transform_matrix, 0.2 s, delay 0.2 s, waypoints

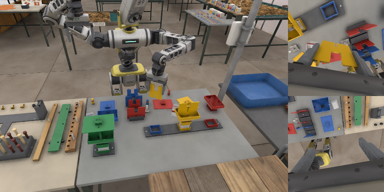R 301 -301 1317, 0 0 -100, 0 -100 0, 110. L 483 85 1047, 0 -1 -100, -63 -78 1, 81. Base. Camera 1273 -194 1651, -76 20 -61, 23 97 3
right matrix: 1.000 -0.002 0.002 0.301 -0.002 -1.000 0.000 -0.301 0.002 0.000 -1.000 1.317; gripper: 0.110
left matrix: 0.778 -0.629 -0.003 0.483 -0.629 -0.778 -0.010 0.085 0.004 0.009 -1.000 1.047; gripper: 0.081
base: 0.000 0.000 0.000

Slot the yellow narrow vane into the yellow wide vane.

right matrix: 1.000 0.003 0.014 0.301 0.003 -1.000 0.001 -0.300 0.015 -0.001 -1.000 1.317
left matrix: 0.455 -0.891 0.000 0.531 -0.891 -0.455 -0.001 0.156 0.001 0.000 -1.000 1.097; gripper: 0.071
base: -0.001 0.000 0.000
